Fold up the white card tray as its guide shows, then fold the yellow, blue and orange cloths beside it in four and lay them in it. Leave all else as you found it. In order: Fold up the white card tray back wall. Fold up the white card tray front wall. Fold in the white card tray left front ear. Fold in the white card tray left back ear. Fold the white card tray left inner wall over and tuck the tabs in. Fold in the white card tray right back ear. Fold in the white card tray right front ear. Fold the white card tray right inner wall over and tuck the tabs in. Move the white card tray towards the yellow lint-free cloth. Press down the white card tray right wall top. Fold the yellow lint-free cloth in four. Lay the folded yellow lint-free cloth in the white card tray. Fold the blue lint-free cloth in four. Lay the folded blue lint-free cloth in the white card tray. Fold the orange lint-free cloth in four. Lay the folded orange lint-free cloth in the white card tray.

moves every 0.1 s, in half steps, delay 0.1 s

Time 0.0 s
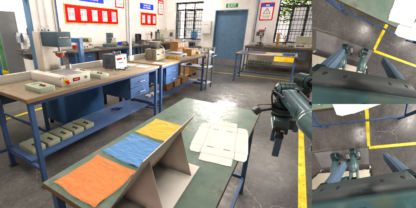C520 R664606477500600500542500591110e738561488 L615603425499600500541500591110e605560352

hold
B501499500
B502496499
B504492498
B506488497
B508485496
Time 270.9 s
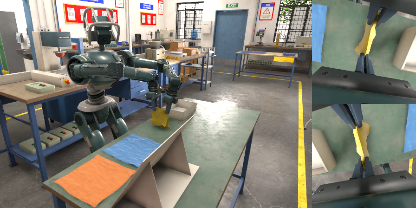C520 R503627578508600495447500415009e451550526 L522626565483598510553501585003e517562633

hold
hold
B500503500
B500508500
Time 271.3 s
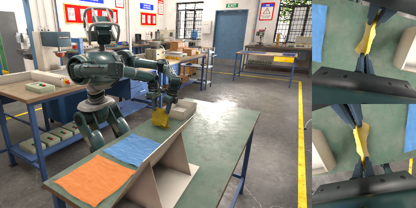C520 R503627578508600495447500415009e451550526 L522626565483598510553500585003e517562633

B500514500
B500518500
B500523500
B500527500
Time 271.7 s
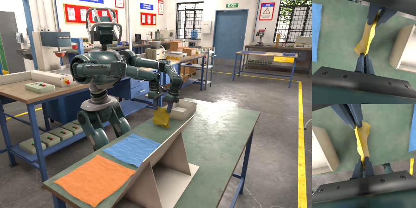C520 R506627583508600495447500415009e454550531 L526626571483598510553500585003e519562637

B500530500
B500533499
B500535499
B500536500
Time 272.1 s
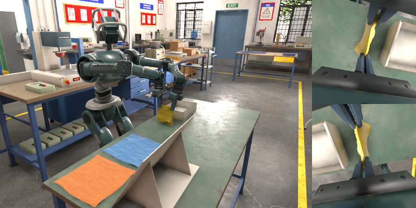C520 R513627595508600495447500415009e460550541 L533626582483598510553500585003e526562648

B500537500
B500537500
B500536500
B500534500
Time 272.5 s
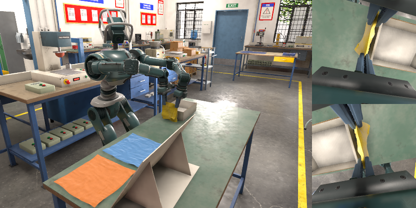C520 R521627608508600495447500415009e468550555 L541626595483598510553501585003e534562661

B500532499
B500529499
B500525500
B500521500
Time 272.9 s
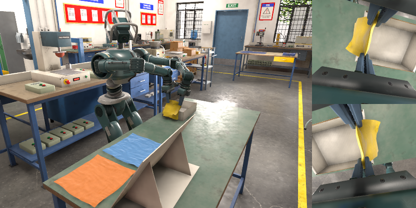C520 R528627619508600495447500416009e476550567 L548626607483598510554501584003e542562673

B500516500
B500511500
B500506500
hold
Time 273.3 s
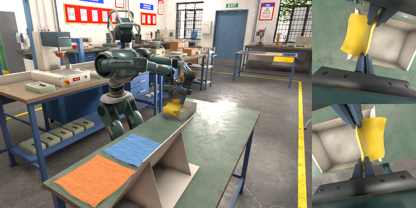C520 R532627625508600495447500415009e480550573 L551626612483598510553501584003e546562679

hold
hold
hold
hold
hold
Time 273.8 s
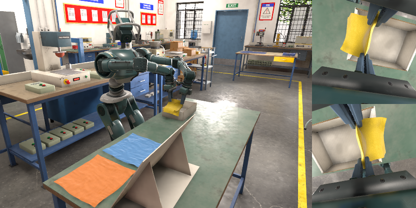C520 R532627625508600495447500415009e480550573 L551626612483598510554501584003e546562679

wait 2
R499500498 L499500498
R495500495 L495500495 B500503500
R493500490 L493500490 B500506500
R492500485 L492500485 B500509500
R491500481 L488500482 B500511500
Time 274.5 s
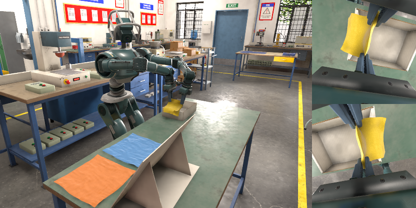C520 R531627625508600495447500415009e480550573 L551626612483598510554500584003e546562679

R488500478 L486500477 B500513500
R486500477 L486500475 B500514500
R484500475 L486500475 B500515500
R484500475 L484500475 B500515500
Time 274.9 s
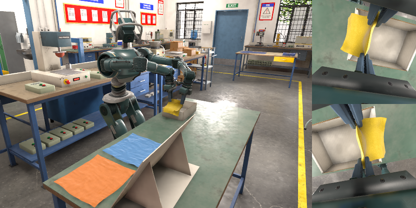C520 R531627625508600495447500415009e479550573 L551626612483598510553500584003e546563679

R486500477 L486500477 B500514500
R487500480 L487500480 B500512500
R488500482 L488500482 B500510500
R492500485 L492500485 B500508500
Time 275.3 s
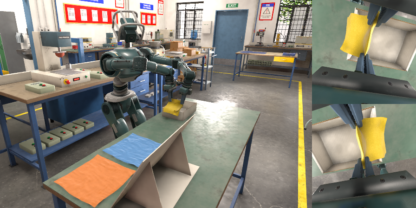C520 R532627625508600495447500415009e479549574 L551626612483598510554501584003e546563679

R494500490 L494500490 B500506500
hold
hold
hold
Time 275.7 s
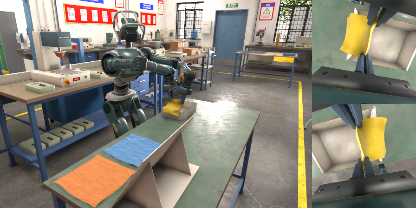C520 R532627625508600495447500415009e479549575 L551626612483598510554501584003e546564680

hold
hold
R501502502 L501502502
R506514510 L506512510
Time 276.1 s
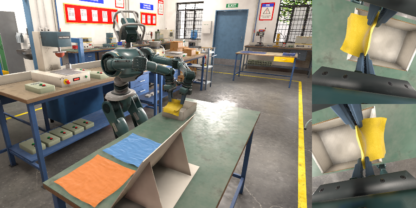C520 R532627625508600495447500415009e479549575 L551626612483598510554501584003e546564679

R511526520 L511524520
R517532528 L517532528
R520534533 L520534533
R519534535 L520534533498500499500
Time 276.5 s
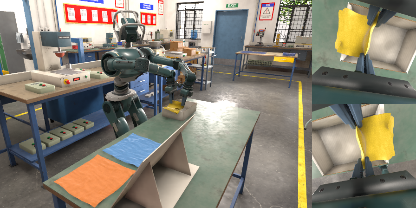C520 R534632629507600495447500416009e482552578 L554631617483598510553501585003e548566683

R519532535498500501500 L520534533498500501500
R522532533495500503500 L521532535498500501500
R523532536495500503500 L523530536495500503500
R523528536495500503500 L523530536495498505500
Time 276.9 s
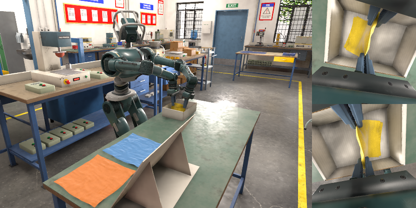C520 R539640637506600493447497416009e488557586 L558638624483598508554503584003e552570690

R521526535493500504500 L521528535493498504500e517510544
R521526535493500504500 L521526535493500504500e515506544
R519526535493500504500 L522524533493500504500
R518524532493502504500 L518524530492498506500
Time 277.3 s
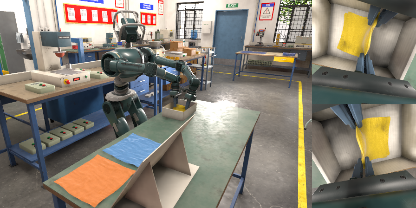C520 R544645644503599488447491416009e494562597 L563644632479598503553509584003e556572699

R517522528493502504500 L517522528493498504500
R514518523493500504500 L514518523491500504500
R512512518493500504500 L512512518493500504500
R507508512495500503500 L507506512
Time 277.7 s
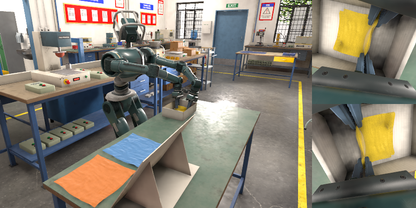C520 R547650650499598482447484417009e498567609 L567649637476597497552516584003e557575707

L503504505
hold
R500500500 L500502500500500500500
hold
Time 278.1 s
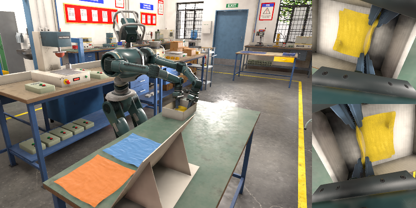C520 R547650651498598481447483417009e499568613 L567649638475597496551517584003e558576709

hold
R501500502500500500509 L501500502500500500510
R503500505500500500516 L505500505500500500517
R504500507 L506500508
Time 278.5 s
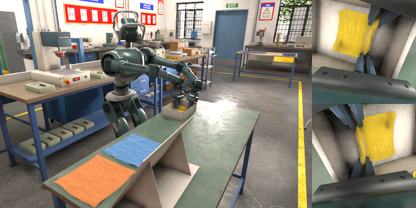C520 R548650651498598481447483417016e499568613 L567649638475597496551517584010e558576709

R506498508 L504498507
R504492507502500499500 L504492507
R505486505503500497500 L505484505503500497500
R505478505507500496500 L505478505507500496500
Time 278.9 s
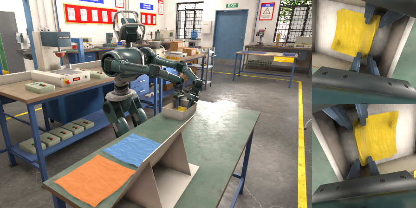C520 R549649653499598482447484417025e499568614 L569648640475597496551517584020e558576710

R504472507510500494500 L502474507510502494500
R505462505512500493500 L504464507512502493500
R502454507512498493500 L503454505513502491503
R499442502512498493500 L500442500512502493500e502460486
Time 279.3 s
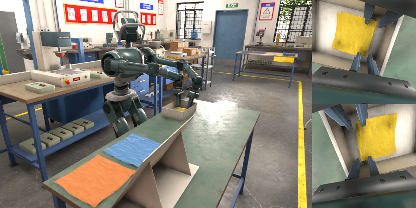C520 R550642654503599489446493416025e499564610 L570642641480598503553508585022e559572709

R497436497510500493503 L497434497512502495503e501456484
R493436488507500496500 L493434490507500496500e500462485
R490444485 L490444485e499472489
R493466488500500500500 L493468488
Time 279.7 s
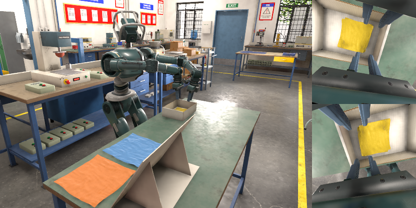C520 R549629653508600496447500415028e496557602 L568628640484598510553500585026e559564707

L497488495
R500500500
hold
hold
hold
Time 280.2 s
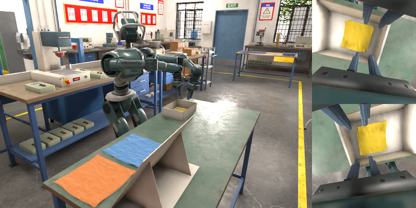C520 R548626652508600495447500415028e495554600 L568625639484598510553500585026e559562706

R476496466502504501503 L506496502501498498504
R453492432501506502506e464478428 L510492501501492498508
R445490416501510502500 L509490498501488498500
R450494421501514502500 L506494500501486496500
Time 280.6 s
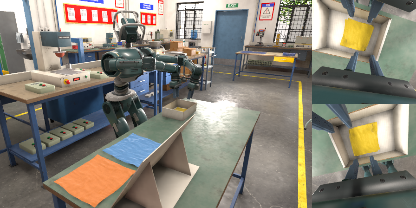C520 R542625643507600496444500417034e491552592 L569624639484598510550500587034e559561706

R458496428502522501500 L505496504501480496500
R464494429502528501500 L501496502501472496500
R469496433504532501500 L496498501501468496500
R474496437504536501500 L494500500502466494500
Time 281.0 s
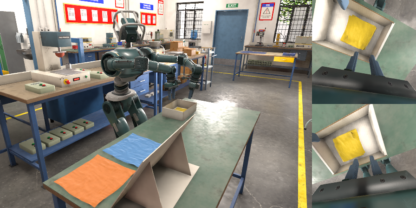C520 R533624627506600497430502428034e481550577 L570623639486599508535498594034e559560707

R480498440502538501500 L495500503502466494500
R484498446501538502500 L495498503499464496500
R489498457501538502500 L495500503499464496500
R497500468502538501500 L495500503501466496500
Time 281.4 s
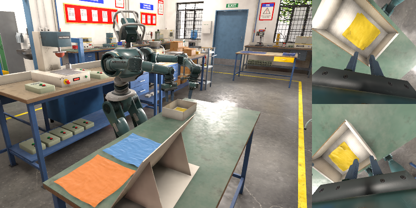C520 R529624615504600497413502450034e472549569 L568623640488599504509497600034e560560710

R503500474502538501500e491500493 L495500503501466496500e502490507
R506500479502538501500e498496499 L496500501502464494500
R507500481502536501500 L493500502502464494500
R507500483502538501500 L493500502501464496500
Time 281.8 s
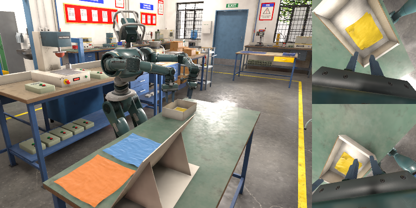C520 R529623610503600498403503476034e470549567 L567623640491600502483496598034e560558712

R507500483502538501500 L495498503501464496500
R507500483502538501500 L495498503501464496500
R507502483501538502500 L495500503501466496500
R507502483501538502500 L495500503502466494500
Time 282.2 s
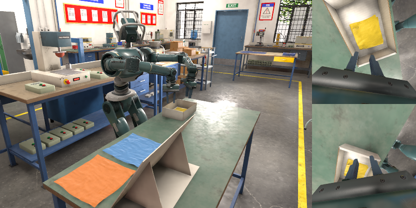C520 R530624606502600498400502505034e469549566 L566623641493600500457497590034e561558714

R507500483502536501500 L495500503502464494500
R507500481502538501500 L495500503501464496500
R507500481502538501500 L495500503501464496500e500488500
R507500481500538500500 L495500503501464496500
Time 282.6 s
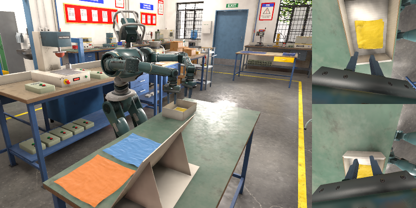C520 R532624602501600499406501533034e468550566 L565623641497600500435498576034e561557715

R507500483500538500500 L495498503501464496500
R507500483502534501500 L495500503501468496500
R505500491502522501500 L498500501501480496500
R501500496
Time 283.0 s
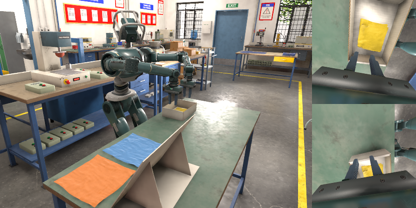C520 R533624599500600500417500556034e468550566 L564623642500600500418500558034e561556716

hold
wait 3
B500499500
B500497500
B500494500
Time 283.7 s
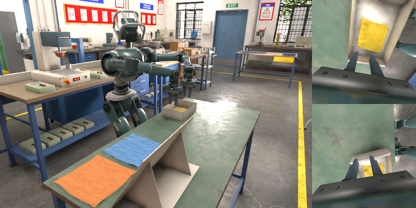C520 R533624598500600500418500557034e468550565 L564623642500600500418500557034e561555715

B500491500
B500488500
L500500500 B500486500
B500484500
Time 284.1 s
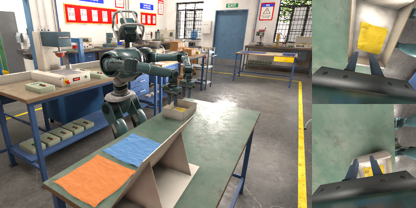C520 R531624595500600500418500557034e466550562 L562623639500600500418500557034e559555712

B500481500
B500479501
B500477501
B500475500
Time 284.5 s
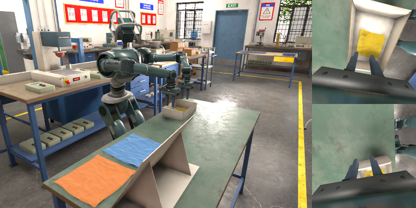C520 R527624589500600500418500557034e462550556 L558623632500600500418500557034e555556706

B500473500
B499470500
B499469500
B500467500
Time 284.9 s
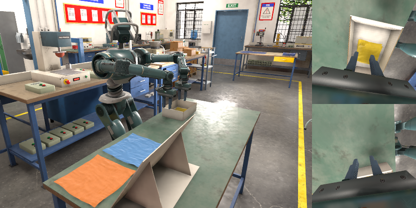C520 R521624579500600500418500557034e456550546 L552623623500600500418500557034e548556696

B500466501
B500464501
B500463500
B500462500
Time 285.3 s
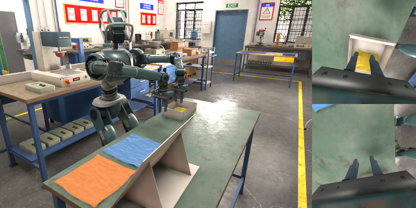C520 R514624567500600500418500557034e448550534 L544623611500600500418500557034e541556684

B500462500
B500461501
B500460501
B500460500
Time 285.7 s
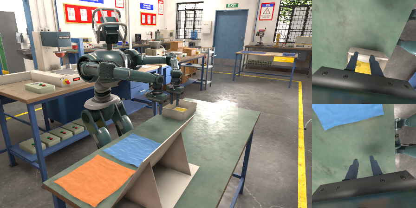C520 R505624553500600500418500557034e440550520 L535623597500600500418500557034e532555670

B499459500
B499459500
B500459501
B500460501
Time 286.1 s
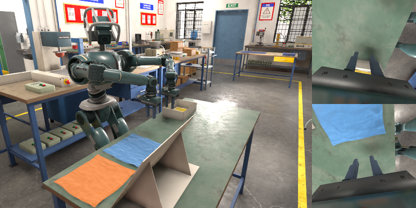C520 R496624538500600500418500557034e430550505 L526623582500600500418500557034e522556655

B500460500
B500461500
B500461500
B500462501
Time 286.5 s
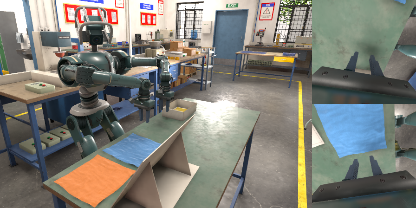C520 R487624524500600500418500557034e421550490 L517623567500600500418500557034e513555641

B500463501
B500465500
B499466500
B499468500
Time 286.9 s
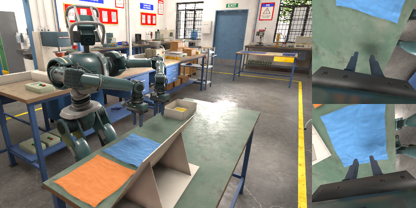C520 R478624510500600500417500556034e413550477 L509623554500600500417500556034e505555628

B500469501
B500471500
B500473500
B500475500
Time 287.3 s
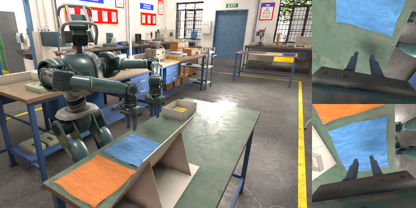C520 R471624499500600500417500556034e406550465 L501623543500600500417500556034e498555616

B500477501
B500479500
B500481500
B500484500
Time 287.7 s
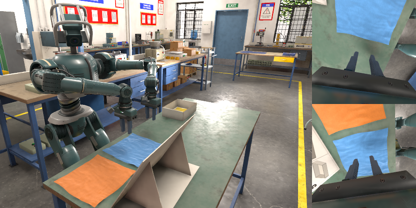C520 R466624490500600500417500556034e401550457 L496623534500600500417500556034e493555608

B500486500
B500489500
B500491500
B500494500
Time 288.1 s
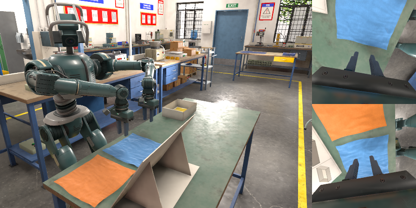C520 R463624485500600500417500556034e398550452 L493623529500600500417500556034e489555603

hold
hold
hold
R498524493 L497524495
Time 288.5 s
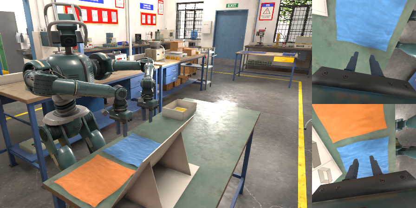C520 R462624484500600500417500556034e397550450 L492623528500600500417500556034e489555601

R496548486 L497548489
R494560484 L496560486
R496560486500502500500 L496558486
R496558486 L496558486500502500500
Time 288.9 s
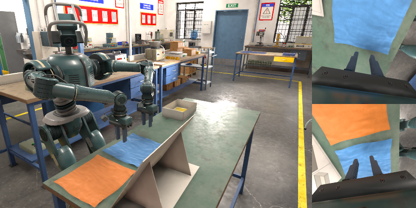C520 R461632482500600500417500556034e397554450 L492631526500600500417500556034e488560599

R496558486 L498560487
R496564491 L498564493e495526482
R499566498 L499566498
R500552500 L500552500
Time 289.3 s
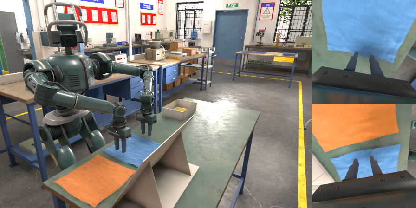C520 R460645479500600500418500557034e397561450 L491644524500600500418500557034e487567595

R500534500 L500534500
R500520500 L500520500
R500514500 L500514500
R502508501
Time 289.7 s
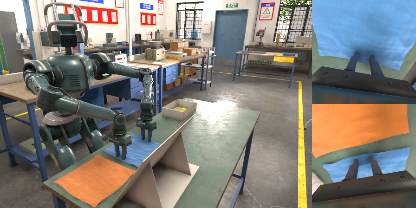C520 R460654479500600500418500557034e398566451 L491653524500600500418500557034e486571593

L500506500
hold
R500506500500500500493 L499506502500500500493
hold
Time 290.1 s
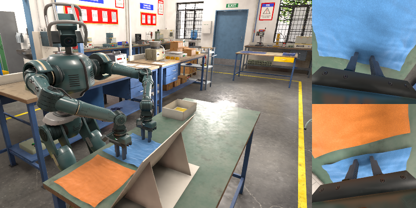C520 R460654479500600500418500557034e398566451 L491653523501600500418500557034e486571593

hold
hold
R500506500500500500493 L500506500501500502493
hold
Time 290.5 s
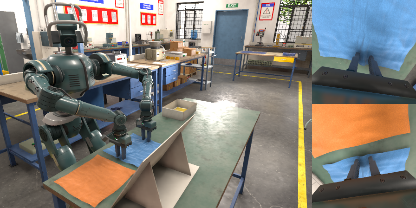C520 R460654479500600500418500557027e398566451 L491653523501600500418501557027e486571593

L499508502
hold
R501506498500500500494 L499508502500500500494
hold
